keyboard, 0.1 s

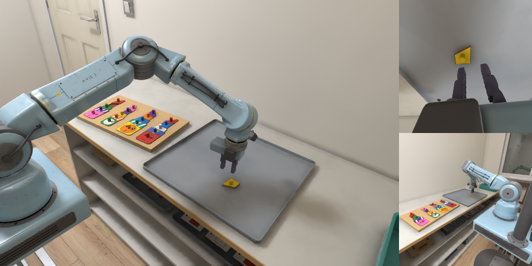R 125 561 650, -1 100 -1, -85 0 53, 26. Base. Camera 637, 2 55 83, 100 -4 0

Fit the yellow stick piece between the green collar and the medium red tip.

> d3 f6 s3 e4
